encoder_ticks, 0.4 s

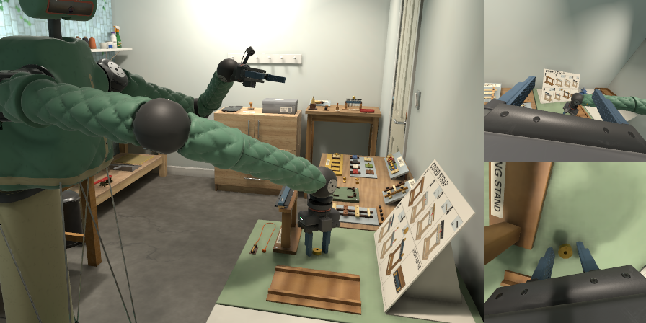R joints 89 22 -115 73 -83 66 -74, 919 -81 14, 0 0 -100, 83 56 0, 44. L joints 42 63 -28 135 37 -43 -128, 719 243 477, 87 -49 -7, -47 -87 16, 110. Torso joints 762. Base. Camera 961 -1216 597, -22 94 -27, 97 23 1
3064,2294,745,2878,1099,2796,1208,44,2531,2761,1727,3585,2474,1563,594,110,762,0,0,2048

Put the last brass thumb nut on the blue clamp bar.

3064,2294,745,2877,1099,2797,1208,4,2532,2760,1727,3584,2474,1563,594,110,762,0,0,2048
